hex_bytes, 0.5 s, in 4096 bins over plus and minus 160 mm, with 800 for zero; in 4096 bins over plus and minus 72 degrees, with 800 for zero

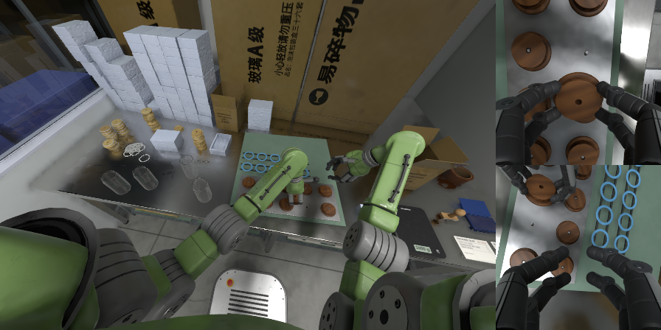R 357 568 399, -34 90 26, -8 -31 95, 20, tips 19 -18 147, 18 18 147, -18 17 146, -18 -18 146. L 214 675 346, 24 97 -4, -13 -1 -99, 40, tips 19 28 146, 18 -28 146, -18 -29 146, -18 29 146. Base. Camera 1523, 0 79 61, 100 0 0

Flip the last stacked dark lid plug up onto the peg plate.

50C76278197B68B991D728008008008008008008008008008008008008F68779548086B5802CB8800800800800800800800800800800800800800800800
